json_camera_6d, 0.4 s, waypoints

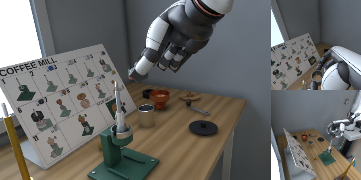R -2 -36 485, -56 74 38, 15 -37 92, 22, tips 24 37 155, 24 96 156, 9 63 89, -14 60 80, -31 59 73. Base. Camera 1168, -8 -93 -35
{"arm": {"position": [-0.002, -0.036, 0.485], "rotation": [-0.816, -0.570, -0.096, 0.148, -0.366, 0.919], "gripper": 0.022, "thumb": [0.024, 0.037, 0.155], "index": [0.024, 0.096, 0.156], "middle": [0.009, 0.063, 0.089], "ring": [-0.014, 0.060, 0.080], "little": [-0.031, 0.059, 0.073]}, "base": [0.000, 0.000, 0.000]}

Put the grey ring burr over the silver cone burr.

{"arm": {"position": [-0.008, -0.033, 0.468], "rotation": [-0.820, -0.558, -0.130, 0.097, -0.358, 0.929], "gripper": 0.007, "thumb": [0.025, 0.047, 0.152], "index": [0.026, 0.086, 0.152], "middle": [0.009, 0.064, 0.090], "ring": [-0.014, 0.060, 0.080], "little": [-0.030, 0.059, 0.073]}, "base": [0.000, 0.000, 0.000]}
